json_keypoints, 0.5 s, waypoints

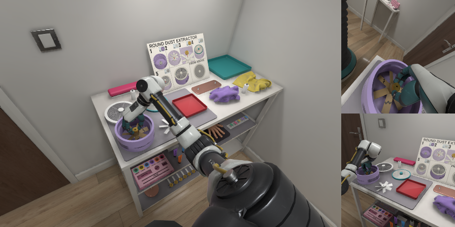R 500 -317 865, 0 0 -100, 33 94 0, 17, tips 16 31 124, 24 63 125, 6 63 124, -10 41 57, -21 41 51. Base. Head -47 42. Camera 76 -66 1425, 47 -54 -70, -73 -68 4
{"arm": {"points": [499.7, -316.7, 984.5, 493.9, -334.7, 864.6, 506.3, -299.6, 864.5], "thumb": [15.7, 31.0, 123.6], "index": [24.1, 63.2, 124.9], "middle": [5.9, 63.2, 124.3], "ring": [-9.5, 40.6, 57.1], "little": [-21.4, 40.9, 51.4]}, "base": [0.0, 0.0, 0.000], "head": [-0.817, 0.728]}

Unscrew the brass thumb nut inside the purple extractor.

{"arm": {"points": [499.0, -315.9, 985.1, 480.3, -328.8, 865.1, 517.6, -304.3, 865.0], "thumb": [15.6, 28.1, 123.7], "index": [23.9, 66.9, 124.9], "middle": [5.9, 66.9, 125.0], "ring": [-9.6, 40.3, 57.6], "little": [-21.3, 40.0, 51.9]}, "base": [0.0, 0.0, 0.001], "head": [-0.814, 0.728]}
